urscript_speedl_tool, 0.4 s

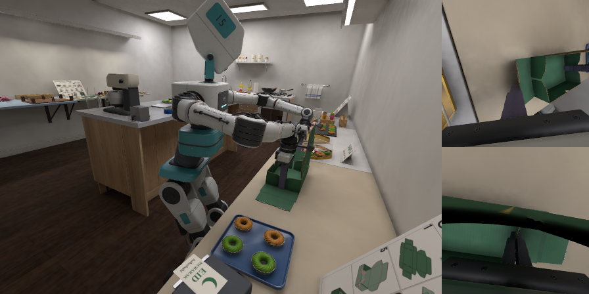R 288 455 776, 0 100 0, -50 0 -87, 3. L 450 423 1056, -26 86 -44, -43 -51 -74, 0. Base. Camera 1290, 1 34 94, 100 -4 0

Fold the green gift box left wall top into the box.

speedl(in_tool([0.000, 0.000, 0.000, 0.00, 0.00, 0.00]), a=5) # right
rq_move(255) # right
speedl(in_tool([0.000, 0.075, -0.012, -0.03, -0.01, 0.00]), a=5) # left
rq_move(175) # left
set_base([0.000, 0.000, 0.000])
